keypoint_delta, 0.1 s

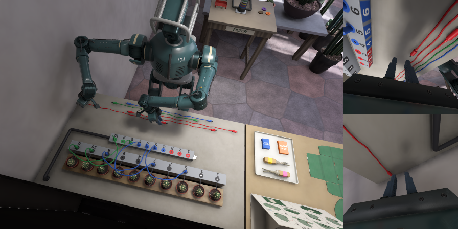R -505 1004 623, -45 89 7, -41 -14 -90, 22. L -14 1029 530, 43 89 -15, 5 14 99, 22. Base. Camera 1919, 5 87 49, 100 -6 0

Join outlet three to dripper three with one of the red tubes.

R491530528471482514478487511 L494519518531483498524487498 B500500500
